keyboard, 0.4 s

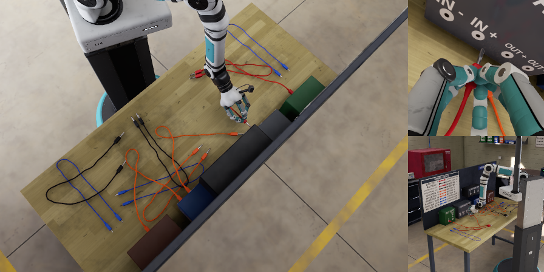R 214 1275 496, 51 62 -59, -85 24 -48, 7, tips 0 -8 144, 5 0 142, 9 9 146, -1 13 145, -11 -10 146. Base. Camera 1351, 4 95 31, 100 -4 0

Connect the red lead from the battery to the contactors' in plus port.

> d9 f17 s4 q2 x7 index 1 0 1 middle 1 1 1 ring -1 1 2 little -1 0 1
